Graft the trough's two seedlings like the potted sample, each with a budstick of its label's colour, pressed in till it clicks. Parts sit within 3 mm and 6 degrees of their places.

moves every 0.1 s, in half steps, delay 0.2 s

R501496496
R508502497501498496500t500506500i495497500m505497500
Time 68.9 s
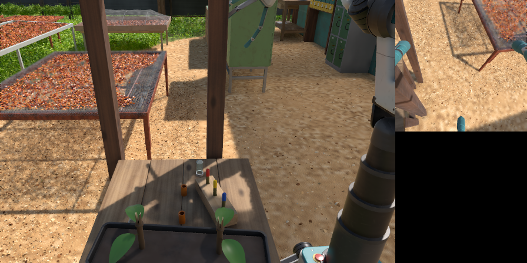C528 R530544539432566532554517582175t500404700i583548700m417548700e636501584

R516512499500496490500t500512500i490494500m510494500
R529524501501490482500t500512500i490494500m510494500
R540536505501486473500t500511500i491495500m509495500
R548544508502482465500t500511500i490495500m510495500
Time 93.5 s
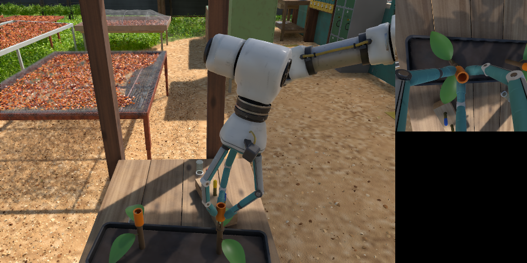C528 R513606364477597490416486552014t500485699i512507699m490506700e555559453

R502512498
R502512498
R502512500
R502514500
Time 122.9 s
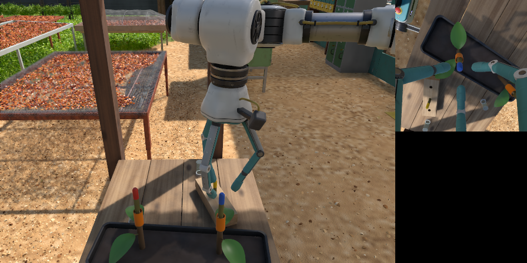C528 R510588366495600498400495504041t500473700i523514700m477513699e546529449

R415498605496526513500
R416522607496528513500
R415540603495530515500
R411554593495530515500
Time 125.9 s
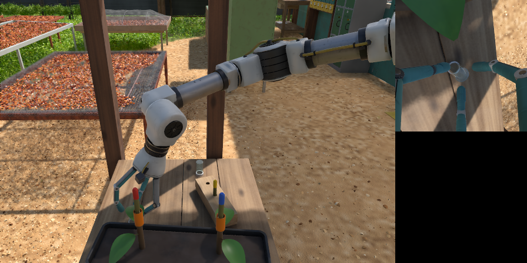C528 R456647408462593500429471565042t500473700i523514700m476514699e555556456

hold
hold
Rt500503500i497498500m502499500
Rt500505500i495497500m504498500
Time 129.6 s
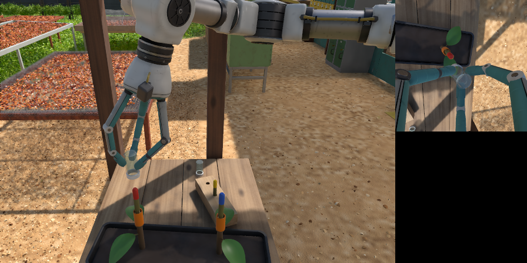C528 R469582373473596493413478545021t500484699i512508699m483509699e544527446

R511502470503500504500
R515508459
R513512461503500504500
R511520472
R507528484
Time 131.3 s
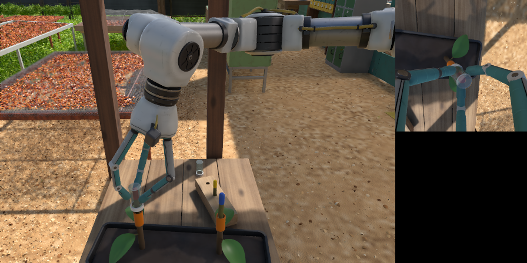C528 R471598366471595494414476544021t500484699i513508699m483510699e544535443

hold
Rt500503499i497498499m505497498
Rt500501500i500500501m500500501
Rt500499500i501501500m499500500
Rt500498500i501501500m499501500
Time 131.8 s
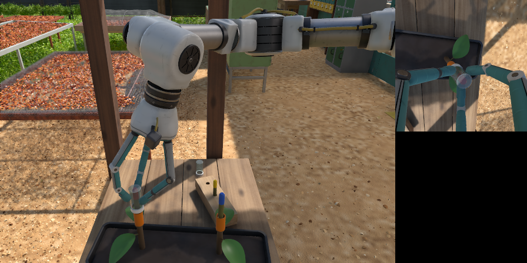C528 R471598366471595494414476544022t500484699i514508699m483510699e544535443

Rt500497500i502501499m498501499
R502494498t500497500i502501500m498501500
R502478498t500492500i508504500m494504500
R502462498i508504500m495503500
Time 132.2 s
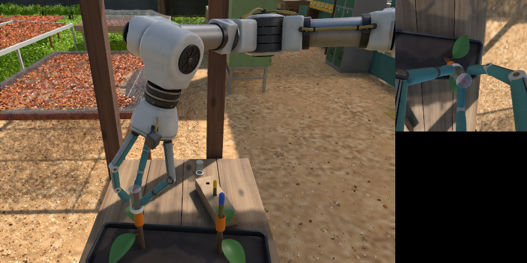C528 R471598366471595494414476544027t500480699i515510699m481511699e544535443

R504444499t500495500m497502500
R507438507i503501500
R517452538500504500500t500499500
R527474572500508502500
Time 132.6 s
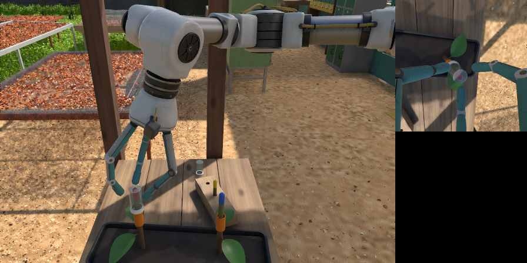C528 R471591366470595494414476544041t500473699i523514699m476514699e543531443

R537504603500510502500
R542524620500512500500
R545540626500514500500
R545546626500514500500
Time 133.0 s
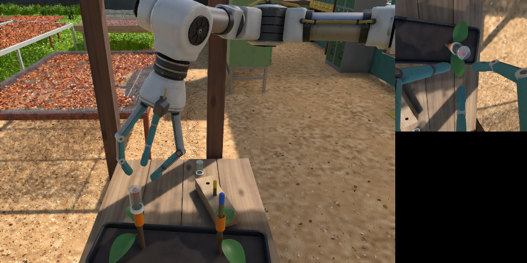C528 R475590380469595495416475548042t500473699i524513699m476514699e549531456

R545552624500514500500
R544554622500514502500
R544556622500516500500
R544558622500516502500
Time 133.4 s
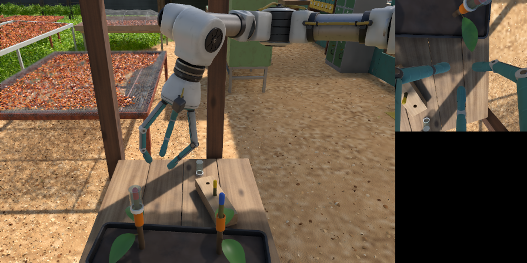C528 R482598401469595497420475555042t500473699i524513699m476514699e561535472

R542560622500516500500
R542560620500516502500
R542562620500516502500
R542564618500516502500
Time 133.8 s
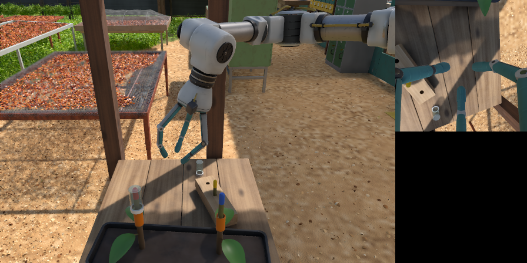C528 R489609423467595500426475563042t500473699i524513699m476514699e574537484

R544566618500516500500e585494554
R541566617500514500500
R541570617500514500500
R541572615498514502500
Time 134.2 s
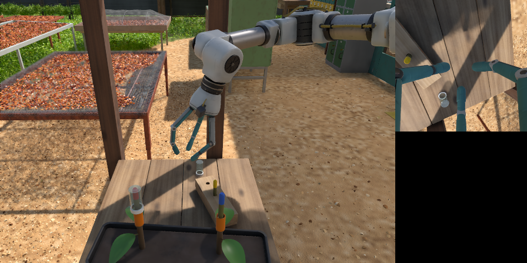C528 R495620443467594503432474569042t500473699i524513699m476514699e588537493

R540574609498514502500
R536572599500512502500
R528566578500510502500
R520554553
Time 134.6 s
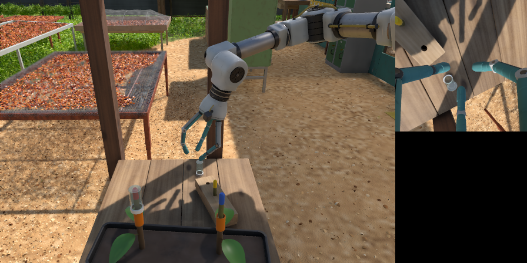C528 R501632460467594505437474574042t500473699i524513699m476514699e599536498

R511534528500504500500
hold
hold
hold
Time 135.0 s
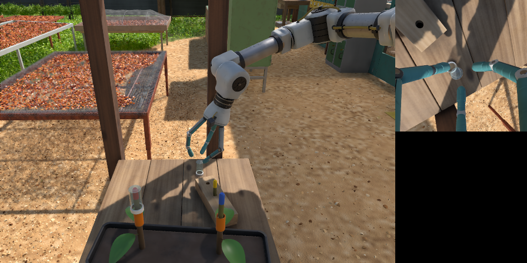C528 R503638466467594505439474575042t500473699i524513699m476514699e602537499

hold
R505510503
R505524507
R506538509
R503544506
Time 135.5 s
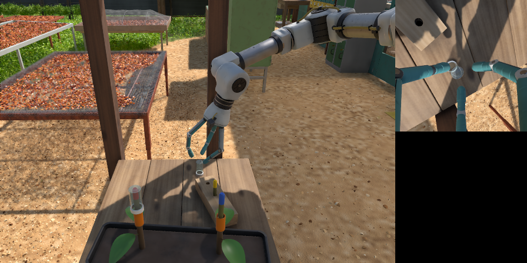C528 R503640466467594505439474575042t500473699i524513699m476514699e602537499

R502544502
R502540498
R502526498
hold
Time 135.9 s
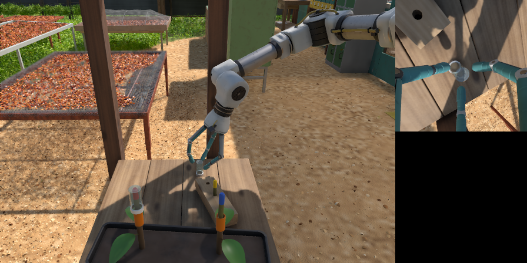C528 R503647467467594505439474575042t500473699i524513699m476514699e600540498

hold
hold
hold
Rt500504500i496498500m504498500
hold
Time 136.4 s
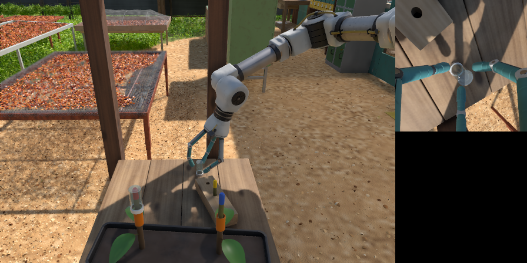C528 R503649467467594505439474575042t500473699i524513699m476514699e600540498

Rt500504500m503498500
Rt500504500i497498500m503498500
Rt500504500i497498500m503498500
Rt500504500i497498500m503498500
Rt500504500i497498500m503498500
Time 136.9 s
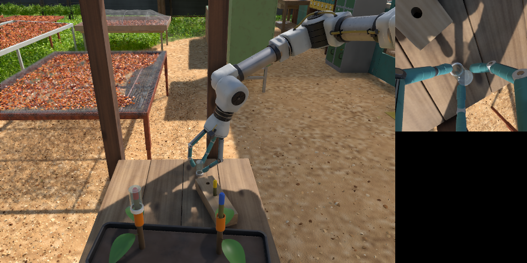C528 R503649467467594505439474575030t500479699i519511699m481511699e600540498

Rt500504500i497498500m503498500
Rt500504500i497498500m503498500
Rt500501500i499500500m501499500
Rt500504499i494497498m506496498
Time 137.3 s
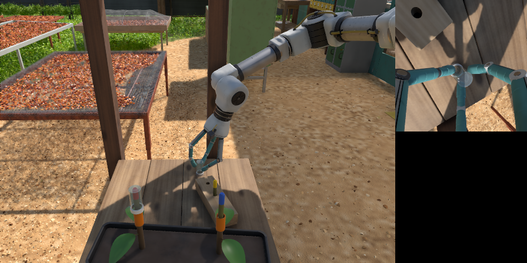C528 R503649467467594505439474575023t500483699i516509699m484510699e600540498

Rt500506498i491495497m509495497
R502488498t500507498i491494497
R504470497m509495497
R504444487500498500500
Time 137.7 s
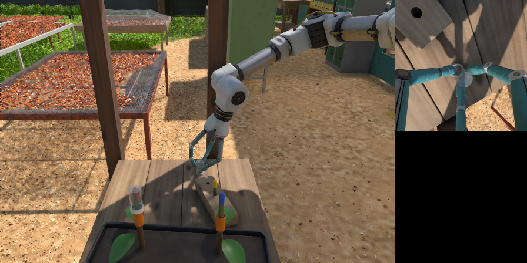C528 R503649467467594505439474575021t500484699i515509699m485509699e600540498

R505418471500494500500
R507402446502488498500
R509394423502486498500
R511396404501484496500
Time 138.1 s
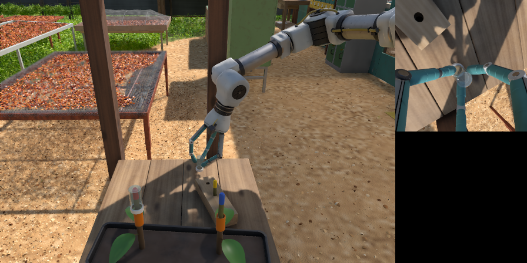C528 R504641465467594505438474574021t500484699i515508699m485509699e602537499

R513402392499482496500
R514408386499482496500e467490488
R513414382499480496500e458492483
R513416378502480498500e449494479
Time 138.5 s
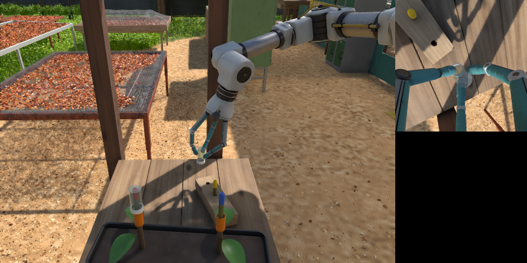C528 R505625450468595502431475568021t500484699i515508699m485509699e599536498

R514420377502480498500e445494475
R514424376501480496500
R514426374501480496500
R513430372499480496500
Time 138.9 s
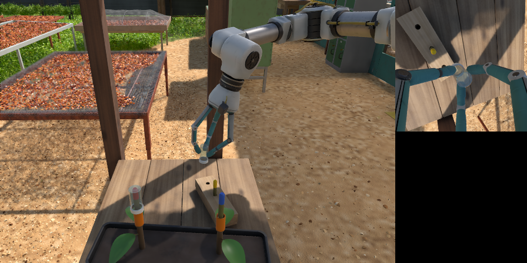C528 R507612431469595499424476560021t500484699i515508699m485509699e589534494

R513430372499480496500
R515432369499480496500
R515434369499480496500
R515436367502482498500
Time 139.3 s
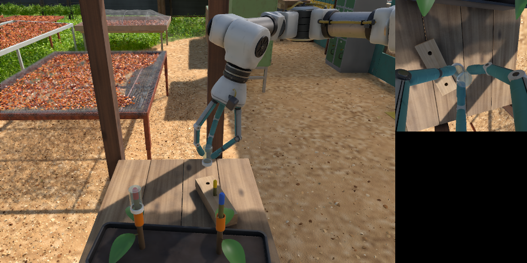C528 R508601411472596496417478551021t500484699i515508699m485509699e576534486

R515436367500482498500e417480422
R515438369500482498500
R514440374500484498500
R513448390500486498500
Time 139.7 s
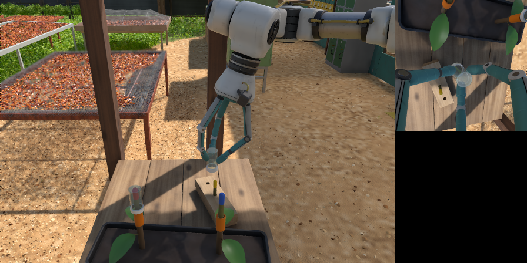C528 R511591390474596493412479542021t500484699i515508699m485509699e562532473

R510460411500490498500
R509472437500492498500
hold
R505492485500498500500
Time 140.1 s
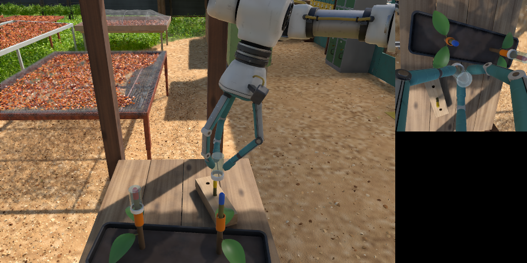C528 R512583372476597491409480536021t500484699i515508699m485509699e553529462

R503496495
hold
hold
R505498483498500502500
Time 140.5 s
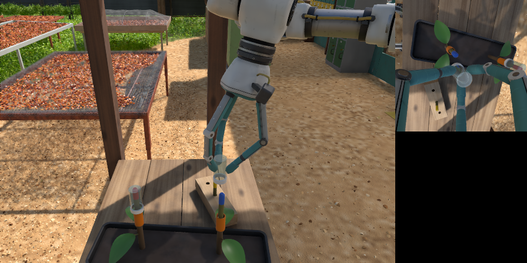C528 R513582370476597491408481535021t500484699i515508699m485509699e552528460

R506500468
R509506460498500502500
R508512464498500502500
R506520475
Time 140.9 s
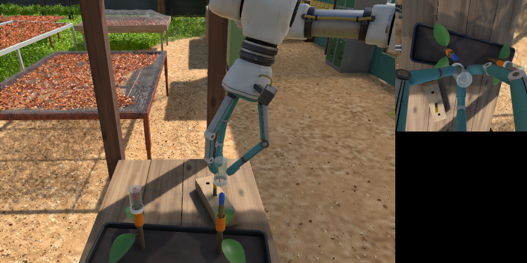C528 R513582366475596490408480535021t500484699i515508699m485509699e550529458

R504526487
R503532495
R504534497
R502534498
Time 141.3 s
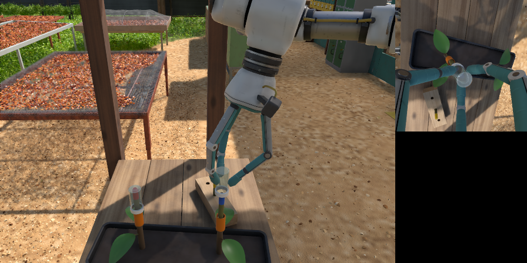C528 R513586363475596490409479535021t500484699i515508699m485509699e550531456

R502532498
R502532498
R502532498
R502532500
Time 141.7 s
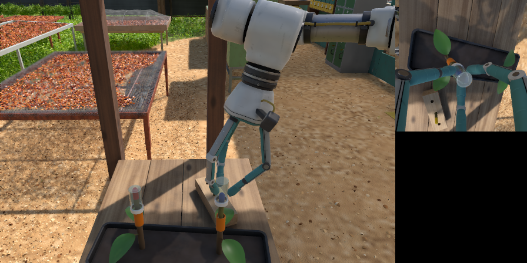C528 R513592363475596490409480535021t500484699i515508699m485509699e550533457

R502530500
hold
R504510497
hold
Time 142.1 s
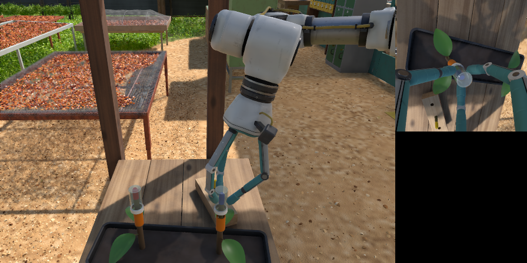C528 R513597364475596490409480535021t500484699i515508699m485509699e550536457

hold
hold
Rt500505498i494497498m507496498
Rt500502499i498499499m502499499
R502498498500502500500t500499500i501500500m499500500
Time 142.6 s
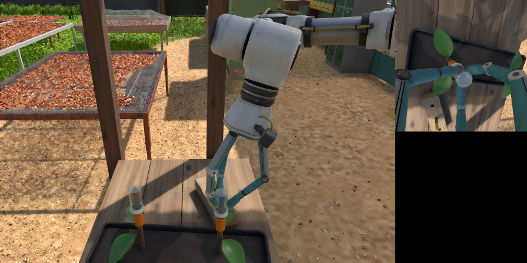C528 R513598363475596490409480535021t500484699i515508699m485509699e550536457

Rt500499500i501500500m499501500
Rt500498500i502501500m499501500
R502494498t500497500i502501500m498501500
R502480498t500494500i505503500m495503500
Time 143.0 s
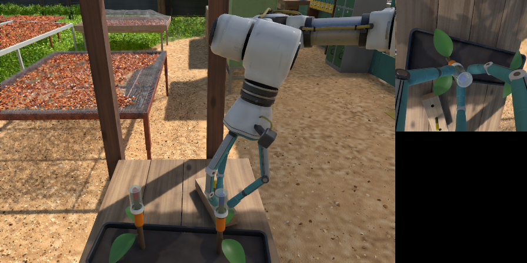C528 R513598363475596490409480536025t500482699i517510699m483510699e550536457

R502464498500498500500t500489500i508505500m491505500
R504448497i507504500m493504500
R508436499
R523426506i502501500
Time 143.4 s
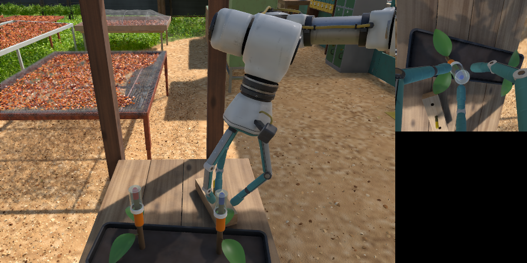C528 R513594363475596489409480535044t500472699i524514699m475514699e550534457

R543418513
R567420522
R582426528
R578444527
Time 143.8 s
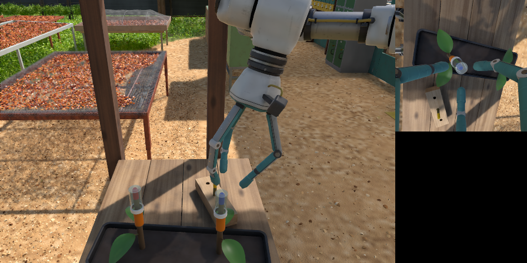C528 R518582365474596489409480535046t500470699i526515699m474515699e551529458

R563460523
R541478513
hold
hold
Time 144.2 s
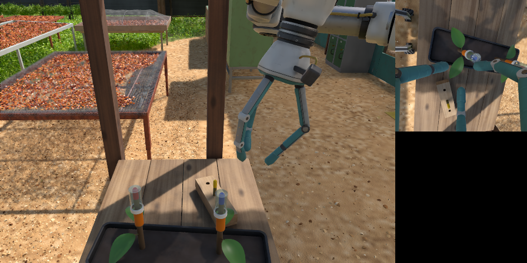C528 R529574369474596489409480535047t500470699i526515699m474515699e553525463

hold
hold
hold
hold
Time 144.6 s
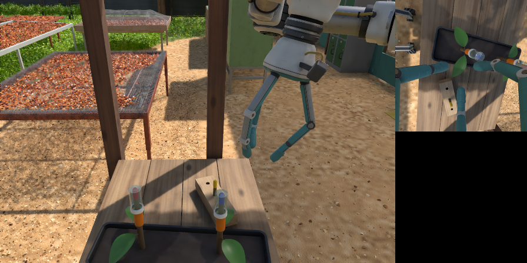C528 R530574370475596489408480535047t500470699i526515699m474515699e553525463

hold
hold
hold
hold
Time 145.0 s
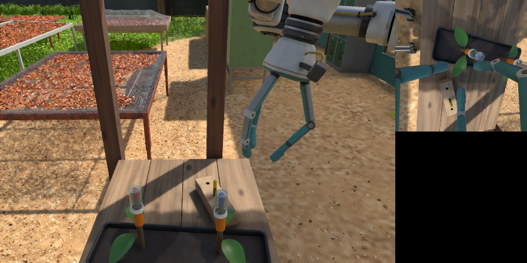C528 R530574370475596489408480535047t500470699i526515699m474515699e553525463

hold
hold
hold
hold
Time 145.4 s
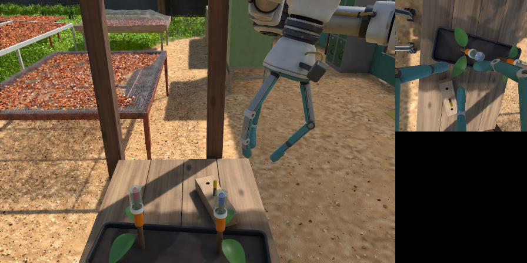C528 R530574370475596489408480535047t500470699i526515699m474515699e553525463

done
